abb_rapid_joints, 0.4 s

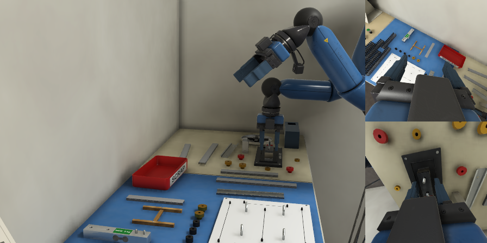R joints -25 10 84 0 -94 -71, 459 -39 55, 0 0 -100, 99 10 0, 43. L joints 26 2 140 0 -93 0, 479 409 362, 68 33 -66, 43 -90 0, 94. Torso joints 830. Base. Camera 268 1574 497, 31 -93 -21, -95 -31 0
T_ROB_R: MoveAbsJ [-24.9,9.9,84.1,0.1,-94.0,-71.0], vmax, fine, tool0;
T_ROB_R: g_MoveTo 42.6;
T_ROB_L: MoveAbsJ [25.8,2.0,139.7,0.0,-92.9,0.0], vmax, fine, tool0;
T_ROB_L: g_MoveTo 94.0;
Set_torso [830.3];
Set_base [0.0,0.0,0.0];

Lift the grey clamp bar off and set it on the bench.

T_ROB_R: MoveAbsJ [-24.9,10.0,84.0,0.1,-94.0,-71.0], vmax, fine, tool0;
T_ROB_R: g_MoveTo 2.6;
